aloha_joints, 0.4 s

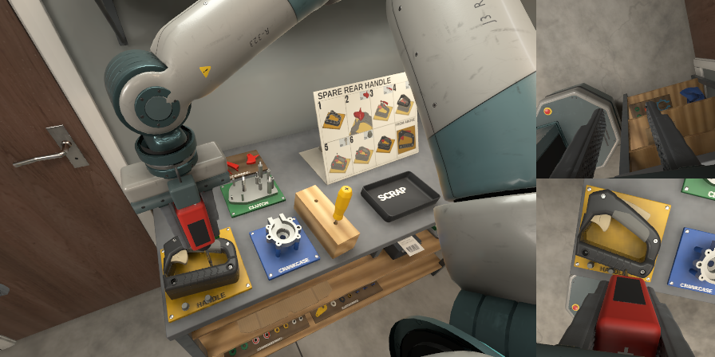R joints 125 16 -109 127 -66 66 -84, 402 -23 221, -1 -1 -100, 5 -100 1, 42. L joints 128 61 -129 132 100 -75 145, 440 327 164, 0 0 -100, 99 -16 0, 51. Torso joints 726. Base. Head -24 44. Camera 129 -33 595, 65 -29 -70, -41 -91 0
[2.234, 1.073, -2.255, 2.309, 1.737, -1.313, 2.523, 0.40, 2.173, 0.287, -1.903, 2.213, -1.147, 1.150, -1.461, 0.33, 0.726, 0.000, 0.000, 0.000, -0.418, 0.769]

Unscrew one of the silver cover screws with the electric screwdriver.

[2.234, 1.069, -2.254, 2.310, 1.738, -1.311, 2.528, 0.40, 2.137, 0.108, -1.875, 2.045, -1.127, 1.144, -1.444, 0.25, 0.726, 0.000, 0.000, 0.000, -0.418, 0.769]
